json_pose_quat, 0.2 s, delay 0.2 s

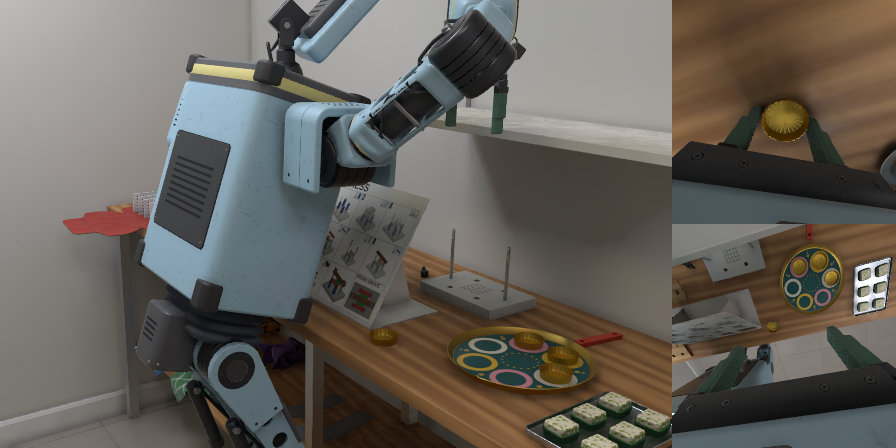R 290 -320 441, 0 0 -100, 0 -100 0, 110. L 492 555 17, 0 -1 -100, -52 -85 1, 62. Base. Camera -693 -1301 603, 55 80 -25, 83 -56 2
{"right": {"position": [0.290, -0.320, 0.441], "rotation": [0.001, -1.000, 0.000, -0.001], "gripper": 0.110}, "left": {"position": [0.492, 0.555, 0.017], "rotation": [0.005, 0.963, -0.269, 0.002], "gripper": 0.062}, "base": [0.000, 0.000, 0.000]}

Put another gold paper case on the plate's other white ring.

{"left": {"rotation": [0.004, 0.963, -0.269, 0.002], "gripper": 0.056}}
